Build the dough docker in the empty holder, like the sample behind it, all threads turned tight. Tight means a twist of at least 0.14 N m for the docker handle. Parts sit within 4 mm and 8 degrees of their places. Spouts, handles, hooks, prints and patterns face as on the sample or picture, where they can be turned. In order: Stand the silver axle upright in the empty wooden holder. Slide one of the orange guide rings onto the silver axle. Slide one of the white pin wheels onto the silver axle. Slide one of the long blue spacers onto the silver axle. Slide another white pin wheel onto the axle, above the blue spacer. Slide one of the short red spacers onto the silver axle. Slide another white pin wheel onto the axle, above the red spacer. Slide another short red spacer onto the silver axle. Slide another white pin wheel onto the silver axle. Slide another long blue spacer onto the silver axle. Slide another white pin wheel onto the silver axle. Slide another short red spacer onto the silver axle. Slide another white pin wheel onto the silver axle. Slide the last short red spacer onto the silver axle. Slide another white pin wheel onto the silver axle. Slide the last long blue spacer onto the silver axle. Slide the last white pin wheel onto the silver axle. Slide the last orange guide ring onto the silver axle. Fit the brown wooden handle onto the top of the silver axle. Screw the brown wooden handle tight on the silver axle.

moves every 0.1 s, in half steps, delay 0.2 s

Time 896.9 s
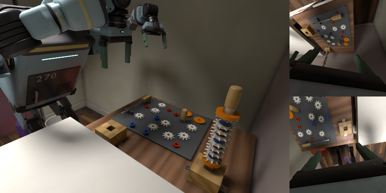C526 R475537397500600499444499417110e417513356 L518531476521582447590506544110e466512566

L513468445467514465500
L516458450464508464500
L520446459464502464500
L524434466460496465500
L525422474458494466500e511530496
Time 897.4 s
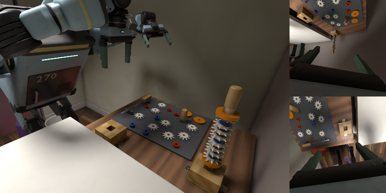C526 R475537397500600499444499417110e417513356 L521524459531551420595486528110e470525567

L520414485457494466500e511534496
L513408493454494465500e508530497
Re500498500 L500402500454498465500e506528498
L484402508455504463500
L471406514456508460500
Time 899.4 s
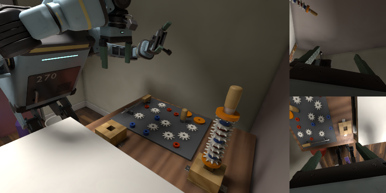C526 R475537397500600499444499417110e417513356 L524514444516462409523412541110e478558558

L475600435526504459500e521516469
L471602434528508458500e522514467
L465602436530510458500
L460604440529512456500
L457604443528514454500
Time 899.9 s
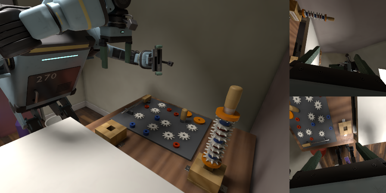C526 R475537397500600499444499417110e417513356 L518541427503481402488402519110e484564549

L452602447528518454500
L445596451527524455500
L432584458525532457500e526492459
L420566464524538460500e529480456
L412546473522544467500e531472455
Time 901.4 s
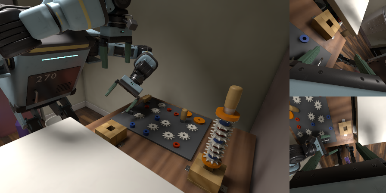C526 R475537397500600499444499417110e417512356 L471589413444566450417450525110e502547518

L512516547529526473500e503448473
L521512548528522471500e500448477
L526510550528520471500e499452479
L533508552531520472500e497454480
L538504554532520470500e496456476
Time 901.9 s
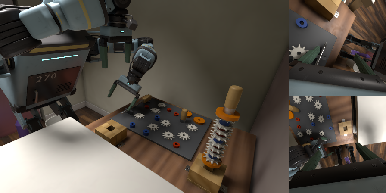C526 R475537397500600499444499417110e417512356 L473594424454587480414462535110e503533511

L544498554533520467500e494452477
L547496556535518467500e493456475
L551490554533518467500e492460477
L551486548531516468500e492466477
L549482542529512469500e492470477
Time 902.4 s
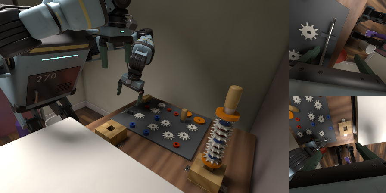C526 R475537397500600499444499417110e417513356 L485595440484597516412478543110e502521505

L545480537526510472500e492474477
L541476532525510474500
L535476528521510476500
L532476525520508478500
L528476520517506481500
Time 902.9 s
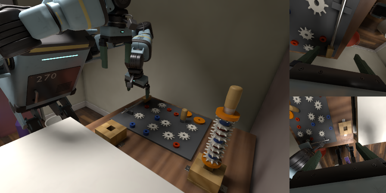C526 R475537397500600499444499417110e417513356 L496591450511592539413489549110e500513500

L525478517513504483500
L519482512510504486500
L516486509509502488500
L511488507507502491500
L508492504
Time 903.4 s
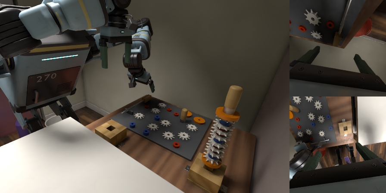C526 R475537397500600499444499417110e417513356 L505584456531580551415498553110e498509498

L503496503503500497500
L501500502502500499500
L500500500
hold
hold
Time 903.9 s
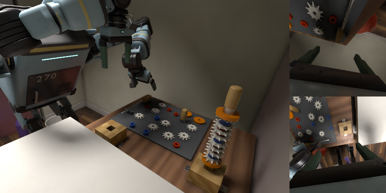C526 R475537397500600499444499417110e417513356 L507582457535576554416500554110e498508497

L500508500500500500460
L500520500500500500460
L500534500500500500460
L500544500500500500460
L500536500500500500471
L500522500
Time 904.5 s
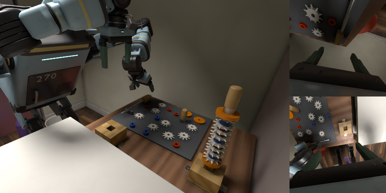C526 R475537397500600499444499417110e417513356 L507586457534577554416500554079e498510496

L499510498
L499506498
L500504500
hold
hold
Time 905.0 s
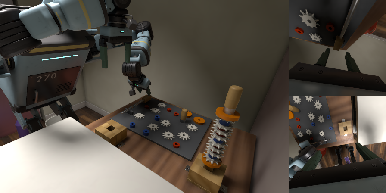C526 R475537397500600499444499417110e417513356 L506592457534576554416500554050e499514494

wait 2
L502508499500502500492
L501520497500504500500
L501534497500504500500
L503542497500504500500e504514486
L502542499500504500500e504518486
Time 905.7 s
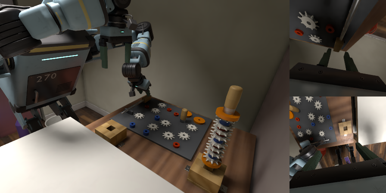C526 R475537397500600499444499417110e417513356 L507594457535577554416500555042e500515494

L502538499e505522490
L500530500e504518492
L500520500
L500512500
L500506500
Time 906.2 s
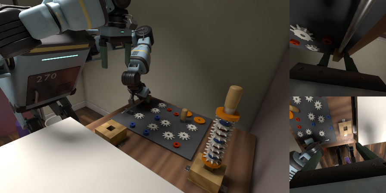C526 R475537397500600499444499417110e417513356 L507604456537576553418500557042e501520491

hold
hold
L500500500500500500460
L500500500500500500460
L500500500500500500464
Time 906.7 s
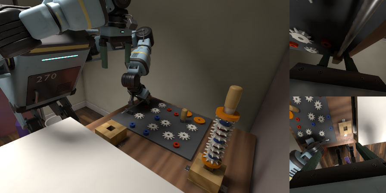C526 R475537397500600499444499417110e417513356 L507606457537577553418500557042e501521490

hold
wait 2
R497500499 L499488498496500501500
R496500499e494492496 L499470496493500505500
R489502500e490488491 L493446486486500509500
R484502497e487488486 L486430473479500514500
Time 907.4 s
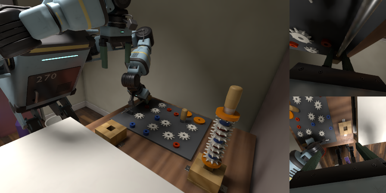C526 R475537397500600499444499417110e417513356 L507605456536577552418500557026e501520491

R479504495e483488481 L479434457472500518500
R475506494e479488478 L474446443471500521500
R470506493e476488474 L471456436469500521500
R466506493e472482474 L471460434469502521500
R460506495e467478473 L471462434469502521500
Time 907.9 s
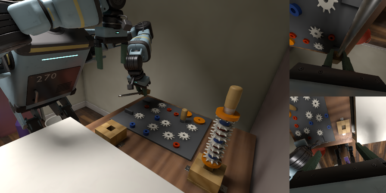C526 R471538396500600499444499417110e413510352 L503591449527589538418500557026e499513500

R456508494e469486471 L469464435469500521500
R452510491e470496468 L469468435469500521500
R452512489 L470470432469502521500
R448510491 L470474432469500521500
R444510492 L468476433469500521500
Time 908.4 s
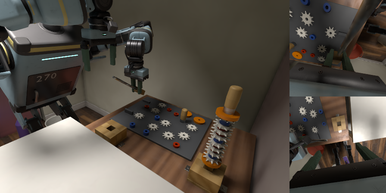C526 R459541395500600499444499417110e405506344 L494580430506600508418500558026e499512501

R442512491 L468480433469500521500
R441512489 L470484432469502521500e505518490
R441512489 L470490432469502521500e505518490
R441512489 L467492431469500521500e507526489
R442512491 L467494431469500521500
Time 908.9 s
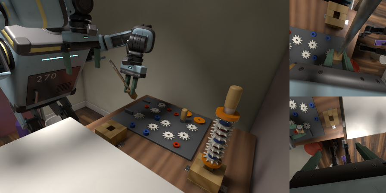C526 R444544392501600499444499417110e396508335 L486574412485597481419499559026e501517499

R442512491 L469498430469500521500
R444510490 L469502430469500521500
R444510490 L467504431469500521500
R445512489e459502478 L470506432471500519500
R448512491 L472510438472500518500
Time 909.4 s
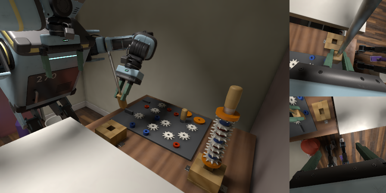C526 R429547389501600499443499418110e385510328 L477574393467583455419499559026e503526495

R451510492 L479520452477500514500
R455508492 L485528469485502512500
R461506492 L493526486
R464508494 L498522494
R466508495 L499516498
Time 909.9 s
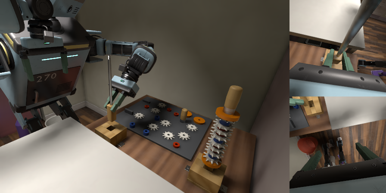C526 R416550387501600499444499417110e375511323 L470577379456566440420500559026e503540489

R471506495 L500510500498500501500
R478504497
R484502497 L500502500
R489502498
R493502498
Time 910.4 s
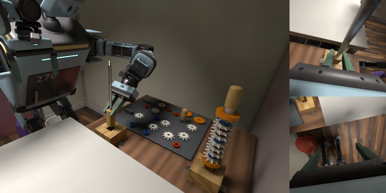C526 R407552385500600499443499418110e369512320 L470582378454564438420500560026e503543489

hold
hold
hold
L500502500
L499508498
L501510496
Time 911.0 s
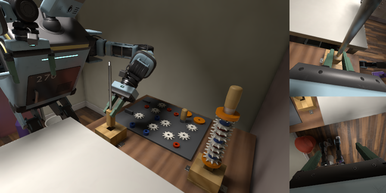C526 R405552385500600499443499418110e368513320 L470582378454564439420500560026e503543488

L501510497e499494492
L501510497e500494494
Re494496500 L502508499e498500501
L500510500502498499500e499506498
L500510500e499506498
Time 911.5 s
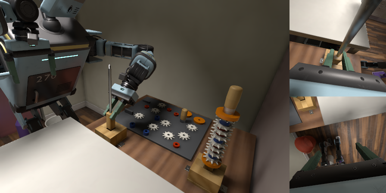C526 R405553385500600499444499417110e368513320 L470585377454564439420500560026e503543487

R498500501 L500512500500500500500e500506500
L501510502
L501508502
L500510500
L500510500
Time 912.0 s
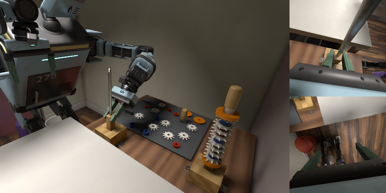C526 R405552385500600499443499418110e367512320 L470587377454564439420500560026e503544487

L500510500
L500510500
L500510500
L500510500
L500510500
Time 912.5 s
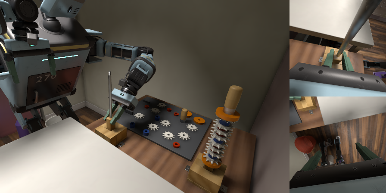C526 R405552385500600499443499418110e367512320 L470590377454564439420500560026e503546487

L500510500
L500510500
L500510500
L500510500
L500510500
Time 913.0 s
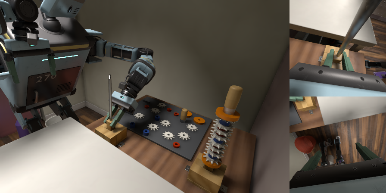C526 R405552385500600499443499418110e367512320 L470593377454564439420500560026e502547487

L500510500
L500510500
L500508500
L500508500
hold
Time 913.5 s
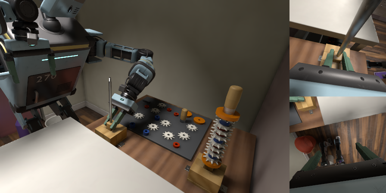C526 R405552385500600499443499418110e367512320 L470596377454564439420500560026e502549487

L500500500
hold
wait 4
L500500500500500500514
hold
hold
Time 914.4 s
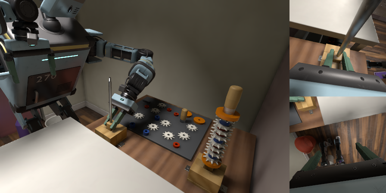C526 R405552385500600499443499418110e367512320 L470596377454564439420500560026e502549487

hold
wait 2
L508496512
L519492525
L536484543500498500500
L551480556500496500526
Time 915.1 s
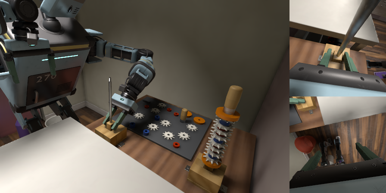C526 R405552385500600499443499418110e367512320 L470595378454564439420500560040e502549488

L574480555502486499500
L590482545502478499500
L599482535502472499500
L604486531502468499500e499478540
L606486531504468499500
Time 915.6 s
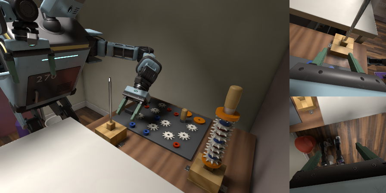C526 R405552385500600499443499418110e367512320 L487591390461565435414500551066e504547503

L606484531504468499500
L606486531502466499500
L607486528502466499500
L608486530504466499500
L605486529504466499500
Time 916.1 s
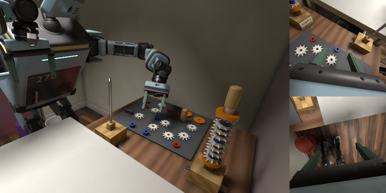C526 R405552385500600499443499418110e367512320 L512587397480567428404500527066e503543512

L606486531502466499500
L606486531502468499500e501486496
L606486531502468499500e504484486
L604484530502466499500e502482482
L604486531504466501500
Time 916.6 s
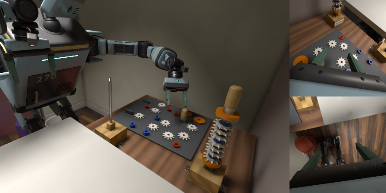C526 R405552385500600499443499418110e367512320 L544583406505569427400500493066e503540513

L604490530503468501500
L590526526503472501500
L570556520502478499500
L539580510501488497500
L513584502
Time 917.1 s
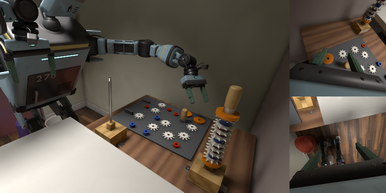C526 R405552385500600499443499418110e367512320 L571582413524570433406499465066e504538505

L501564502
L498536501
L500516500
L499510498
hold
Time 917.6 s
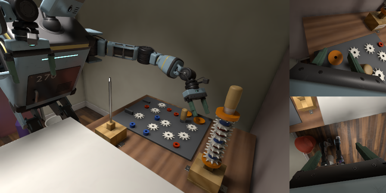C526 R405552385500600499443499418110e367512320 L576599415529571435408500460066e503547501

L500502500
L500502500
hold
L500500500
hold
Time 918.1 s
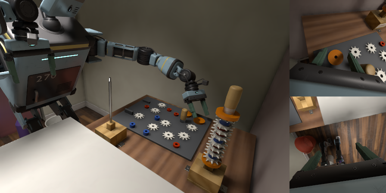C526 R405552385500600499443499418110e367512320 L576600415529571435408500460066e503548501

hold
L501506502
L503514503
L503522503
L501526502
L501522502
L500516500
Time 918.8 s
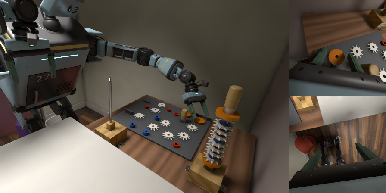C526 R405552385500600499443499418110e367512320 L577603415529570435408500460066e503550500

L500510500
hold
hold
L499500498500500500460
L499500498500500500460
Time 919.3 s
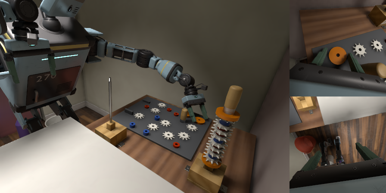C526 R405552385500600499443499418110e367512320 L577607415529571435408500460066e503552499

L500500500500500500460
L501500502500500500490
L500500500500500500490
L500500500500500500490
hold
hold
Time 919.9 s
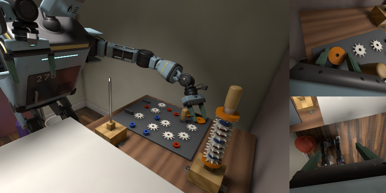C526 R405552385500600499443499418110e367512320 L577607415529570435408500460054e503552499

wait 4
L500486500
L497470499500502500500
L485444495500506500500
L469428490501508502500
L447422481500510500500
L427432473500510500500
L417438470500510500500e499450532
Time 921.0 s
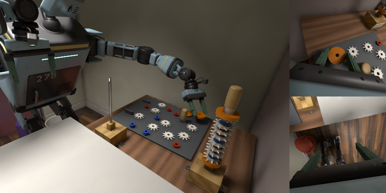C526 R405552385500600499443499418110e367512320 L574596414526571434407500463054e504546503

L415442470501510502500e498454524
L415444470501510502500e496458518
L413444469501512502500e496458512
L412440467500512500500e496462506
L415446468500510500500e495468504
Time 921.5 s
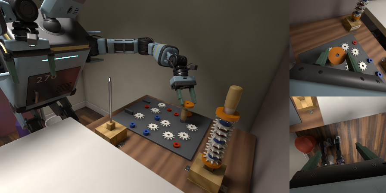C526 R405552385500600499443499418110e367512320 L552579407520571432404500471054e503534511

L415442468500510500500e495464498
L413444469501510502500
L412442467500510500500
L415444468500510500500
L415442468500510500500
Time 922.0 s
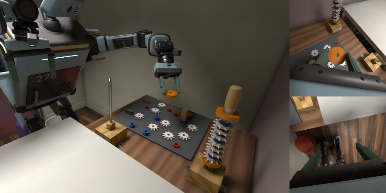C526 R405552385500600499443499418110e367512320 L529564399514571431402500480054e502523512

L415442468500510500500
L415444468500512500500e490460472
L415444468501512502500e488458472
L412446467498510501500e487460469
L410454468498510501500e486462465
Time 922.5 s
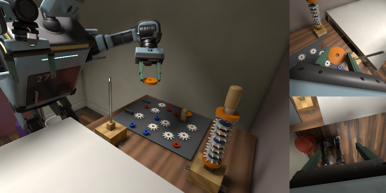C526 R405552385500600499443499418110e367512320 L506548390508571430401501490054e500514506

L406468467500510500500
L405480465500510500500
L420494471500508500500
L442504478500506500500
L468512488
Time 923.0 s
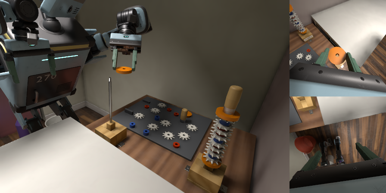C526 R405552385500600499443499418110e367512320 L484538383502571429400500498054e496504496

L488514496
L498512501
L500508500
hold
L500502500
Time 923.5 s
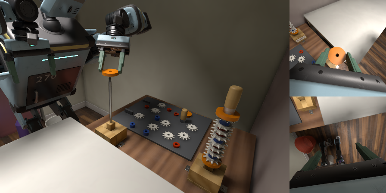C526 R405552385500600499443499418110e367512320 L472540379499571429400500502054e495503492

hold
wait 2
L499502498
L499504496
L498508494
L498508494
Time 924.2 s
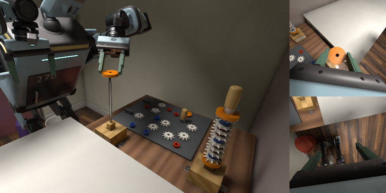C526 R405552385500600499443499418110e367512320 L472541379499571429400500502054e495503492

L499510496
L499510498
L498510501
L500510500
L500508500
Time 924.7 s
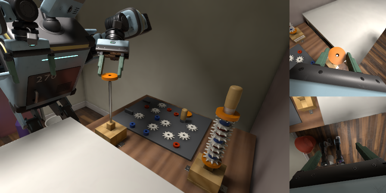C526 R405552385500600499443499418110e367512320 L472543378499571429400500502054e495504491

hold
hold
hold
L500508500
L500518500
L500534500e504508499
